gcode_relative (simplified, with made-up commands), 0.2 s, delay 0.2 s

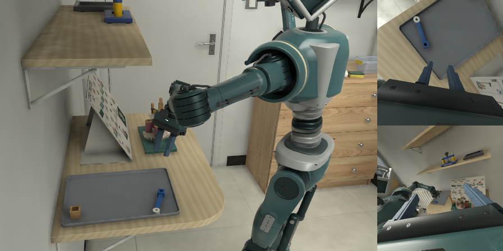R 355 -270 572, 27 96 -7, 95 -28 -12, 110. L 344 371 128, 9 35 -93, 100 -4 8, 36. Base. Camera -305 1224 729, 49 -76 -43, -83 -56 4

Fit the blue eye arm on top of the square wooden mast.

T2 G91 G1 X-9.3 Y9.7 Z-9.4 A-0.7 B1.1 C7.7 S35.9
